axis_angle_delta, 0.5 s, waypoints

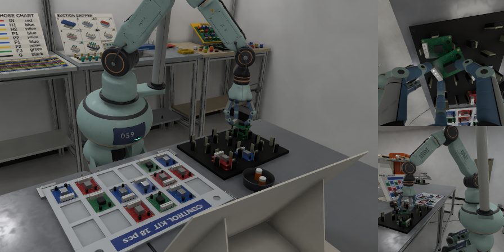R 330 322 77, 0 1 -100, 82 -57 0, 48, tips 0 -29 146, 34 20 147, -24 14 146. Base. Camera 1119 -484 528, -74 54 -40, 57 82 5

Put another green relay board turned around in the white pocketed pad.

position: 7.3 -11.1 0.1; rotation: -0.01 -0.01 1.00 58.4; gripper: 3.4; thumb: 0.0 0.2 -0.1; index: -0.3 -0.1 0.0; middle: 0.3 -0.2 -0.1
base: 0.0 0.0 0.0
